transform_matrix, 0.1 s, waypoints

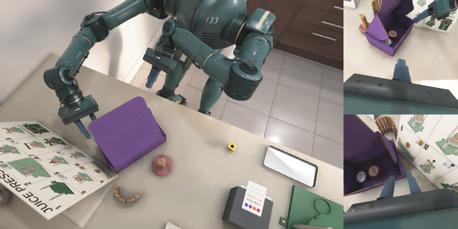R 657 -78 957, 26 53 -81, 88 -48 -3, 33. L 403 -22 988, 74 -1 -68, -1 -100 0, 0. Base. Camera 714 274 1604, -37 -23 -90, -56 83 2
right matrix: 0.402 0.879 0.257 0.657 0.699 -0.476 0.534 -0.078 0.592 -0.035 -0.805 0.957; gripper: 0.033
left matrix: 0.677 -0.013 0.736 0.403 -0.006 -1.000 -0.012 -0.022 0.736 0.003 -0.677 0.988; gripper: 0.000
base: 0.000 0.000 0.000

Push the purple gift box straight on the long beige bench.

right matrix: 0.308 0.925 0.224 0.671 0.728 -0.381 0.570 -0.071 0.613 -0.013 -0.790 0.951
left matrix: 0.675 -0.009 0.738 0.404 -0.003 -1.000 -0.009 -0.021 0.738 0.003 -0.675 0.987
base: 0.000 -0.001 0.000
